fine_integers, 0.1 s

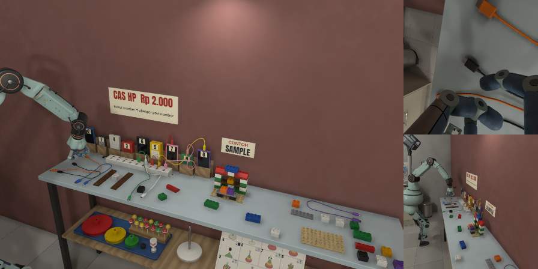R 430 -277 65, 19 35 -92, -43 -81 -40, 32, tips 0 29 102, 19 11 133, -18 10 133. Base. Camera -866 -1158 829, 91 13 -39, 15 -99 4
43047,-27721,6486,-26571,6638,-1473,3151,0,2852,10245,1876,1060,13286,-1848,1037,13252,0,0,0

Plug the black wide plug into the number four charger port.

44087,-26153,4366,-26569,6635,-1462,3138,0,2755,10100,1911,1060,13267,-1859,1038,13245,-6,-10,1
